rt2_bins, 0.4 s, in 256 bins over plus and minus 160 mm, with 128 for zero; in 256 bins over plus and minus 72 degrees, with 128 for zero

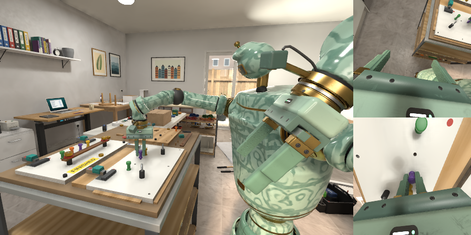R 578 -127 66, 0 0 -100, 100 -3 0, 16. L 369 372 254, 54 -22 -81, -38 -92 -1, 110. Base. Camera 520 610 376, -13 -97 -20, -99 13 2

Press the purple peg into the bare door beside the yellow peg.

0 128 128 117 128 128 128 255 128 128 128 128 128 128 0 128 128 128
